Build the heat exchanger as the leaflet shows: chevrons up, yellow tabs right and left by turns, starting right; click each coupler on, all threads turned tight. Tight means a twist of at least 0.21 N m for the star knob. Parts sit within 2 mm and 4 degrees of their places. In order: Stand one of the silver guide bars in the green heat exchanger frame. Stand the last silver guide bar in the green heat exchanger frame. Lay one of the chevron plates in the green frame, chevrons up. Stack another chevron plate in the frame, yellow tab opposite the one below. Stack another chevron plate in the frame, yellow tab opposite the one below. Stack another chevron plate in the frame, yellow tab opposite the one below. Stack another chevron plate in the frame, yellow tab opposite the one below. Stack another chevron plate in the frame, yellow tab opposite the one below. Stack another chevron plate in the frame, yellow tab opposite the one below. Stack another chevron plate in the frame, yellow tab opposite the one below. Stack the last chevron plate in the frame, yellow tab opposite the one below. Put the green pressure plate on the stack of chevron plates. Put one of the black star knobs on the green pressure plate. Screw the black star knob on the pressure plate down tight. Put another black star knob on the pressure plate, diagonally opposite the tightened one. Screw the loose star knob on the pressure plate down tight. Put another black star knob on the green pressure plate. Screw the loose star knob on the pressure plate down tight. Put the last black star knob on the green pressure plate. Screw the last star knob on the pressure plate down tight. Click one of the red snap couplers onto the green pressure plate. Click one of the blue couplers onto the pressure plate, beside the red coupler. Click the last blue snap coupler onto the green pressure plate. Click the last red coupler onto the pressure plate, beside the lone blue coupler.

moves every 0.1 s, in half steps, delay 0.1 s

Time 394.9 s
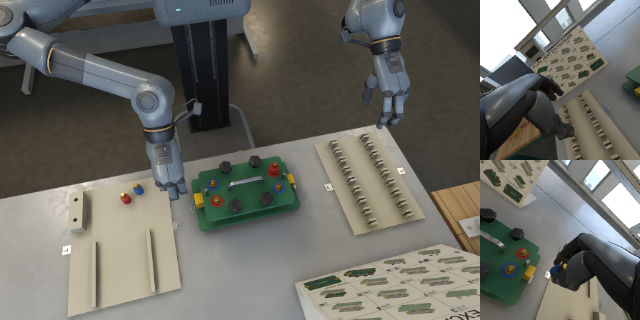C559 R469662330500600500520500402015t516530623i525561625m506562624r487542557e378604391 L585641370504598483475518595067t516495624i527412625m506412625r487460567e596579488

R609494514498488499500e579520461
R608496513498488499500e579518467
R608498513500486500500e584512470
R609498511500486500500e585508476
R609500511498488499500e589508481
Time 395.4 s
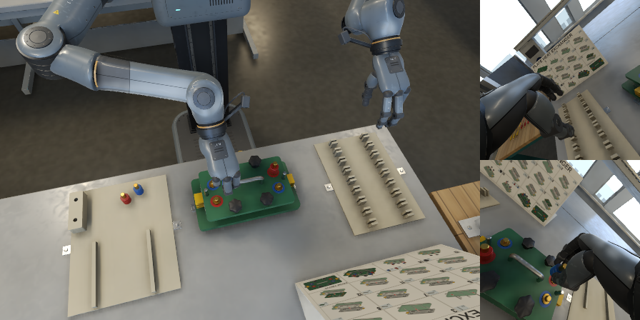C559 R498661333499600501531501405015t516530623i525561625m506562624r487542557e399608380 L585641370504598483475518595067t516495624i527412625m506412625r487460567e596579488

R608502513498488499500e591510488
R605504513498488499500e589506494
R589516511498490499500
R570528510
R544528505
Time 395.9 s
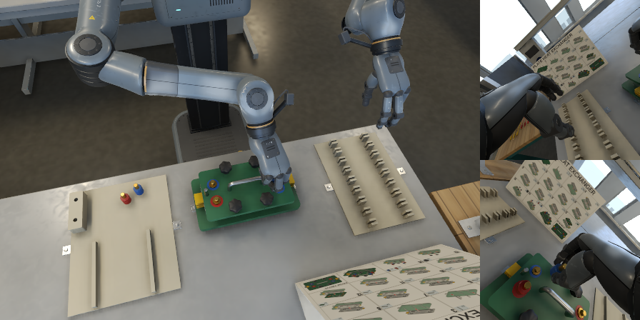C559 R525664336499600500541500409015t516530623i525561625m506562624r487542557e423610377 L585642370504598483475518595067t516495624i527412625m506412625r487460567e596579488

R523518502
R507510500
hold
hold
hold
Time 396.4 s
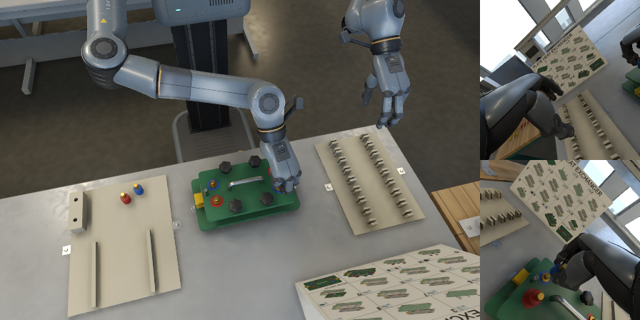C559 R529668336500600500541500409015t516530623i525561625m506562624r487542557e430613378 L585641370504598483475518595067t516495624i527412625m506412625r487460567e596579488

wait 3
R500506507501500498500
R501514516501500496500
R500516513
R500514503
R500512500
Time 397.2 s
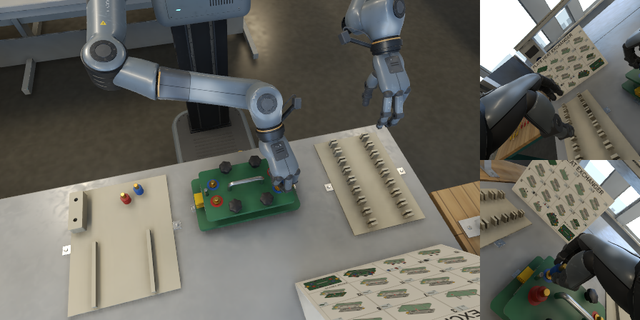C559 R530670338502600500541499409015t516530623i525561625m506562624r487542557e429615379 L585641370504598483475518595067t516495624i527412625m506412625r487460567e596579488

R500512500
R500514500
R500514500
R499510502
hold
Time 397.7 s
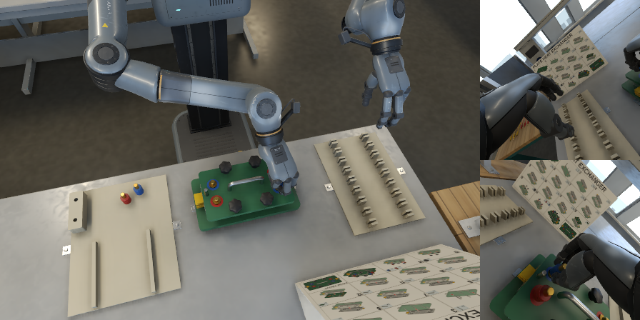C559 R530674338501600500541499409015t516530623i525561625m506562624r487542557e429617379 L585641370504598483475518595067t516495624i527412625m506412625r487460567e596579488

hold
hold
R502506501t504523492i499487495m500490496
R502516501t505528489i499484494m500487494
R500520500t505529489i499483494m500486494
R499524502e502502501
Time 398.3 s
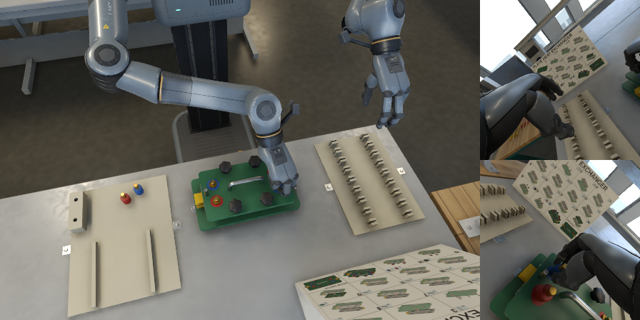C559 R530675338502600500541499409014t517530623i525561625m506561624r487542557e429617379 L585641370504598483475518595067t516495624i527412625m506412625r487460567e596579488

R499528502e504504501
hold
R499518502t504529489r500501499
R499508502
R500498500
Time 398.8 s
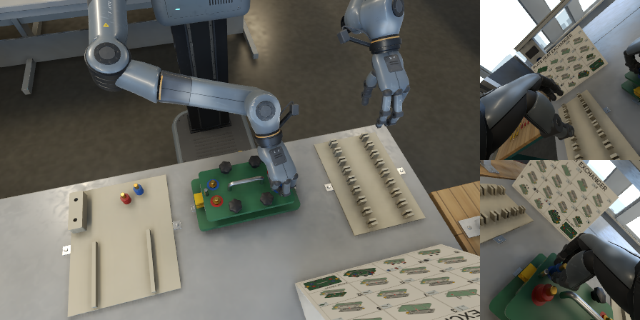C559 R530676338502600499541498409014t516530623i525561625m506561624r486543557e430617379 L585641370504598483475518595067t516495624i527412625m506412625r487460567e596579488

R500492500
R500492503
hold
hold
R502494501t502515496i499491497m500493497
R502496501t500499500i500499500m500499500
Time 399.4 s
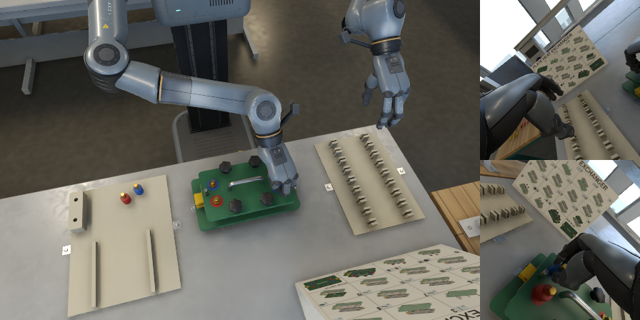C559 R530675338501600500541499409015t516530623i525561625m506561625r486543556e429617379 L585641369504598483475518595067t516495624i527412625m506412625r487460567e596579488

Ri500501500m500501500
R500494503t500499500i500502500m500502500
R500478503t500499499i500502499m500502499
R494460501t500498499i500502499m500502499
R464454501499502502500t500495500i501507500m500505499r500498504
R430462500502504501500t501498500i500505500m500504500r500499505e434480491
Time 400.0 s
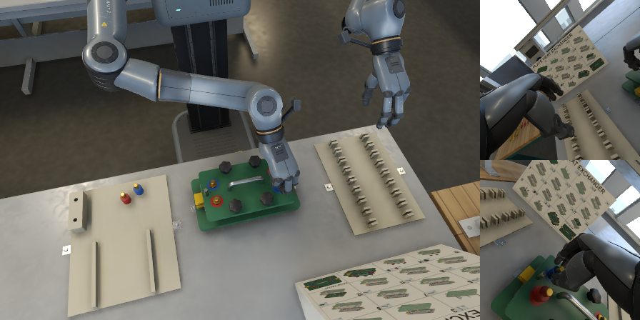C559 R530670338502600500541499409020t516527623i525564625m506565624r486543556e429615379 L585641370504598483475518595067t516495624i527412625m506412625r487460567e596579488

R404482501502506501500t501494500i501508500m500507500r500499505e411482496
R390500500502508501500t500494501i501506500m500506501r500499506
R384508501502508501500t500495500m500505500
R386508502502508501500t500498500r500499504
R385510504502508501500e399490529
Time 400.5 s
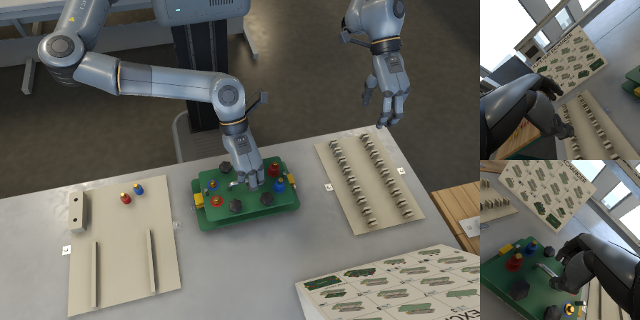C559 R505666339501600500536499407038t517520624i526574625m506574625r487541564e406612379 L585641370504598483475518595067t516495624i527412625m506412625r487460567e596579488

R385510504502508501500e402480534
R383510503500508503500
R386508502500506503500
R386508502502506501500
R386508502502508501500
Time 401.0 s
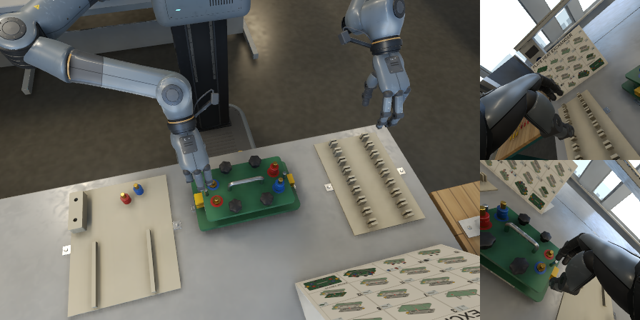C559 R475668340501600499529499404039t517519623i526574625m506575624r487540566e380608389 L585641370504598483475518595067t516495624i527412625m506412625r487460567e596579488

R388508504502508501500e430460560
R389510502502508501500e437452565
R390522503502506501500e448460563
R398536504500504500500e460468557
R418548504500504500500
